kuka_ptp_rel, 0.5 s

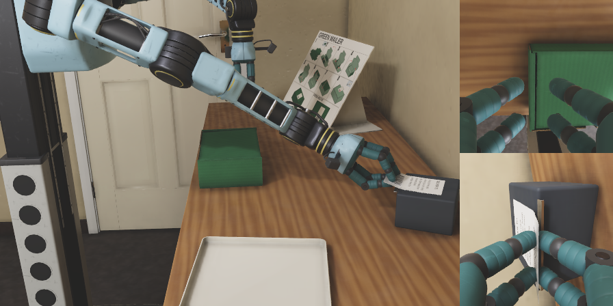R joints 69 12 -121 32 14 -40 -62, 753 -289 86, 83 -38 -41, -37 17 -91, 0, tips 19 -6 130, 19 6 130, -19 6 131, -19 -6 131. L joints 96 41 -106 106 -87 72 -25, 453 122 184, 0 -9 -100, 3 -100 9, 20, tips 18 18 131, 19 -18 131, -19 -18 131, -19 18 131. Torso joints 790. Base. Camera 460 -1335 534, -4 94 -34, 100 2 -5

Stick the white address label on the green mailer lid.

R: PTP_REL {A1 9.69, A2 10.81, A3 1.06, A4 24.65, A5 0.96, A6 -11.54, A7 -2.65}
L: PTP_REL {A1 -0.04, A2 -0.09, A3 0.00, A4 -0.17, A5 0.04, A6 0.00, A7 -0.09}
L: GRIP(20.2)
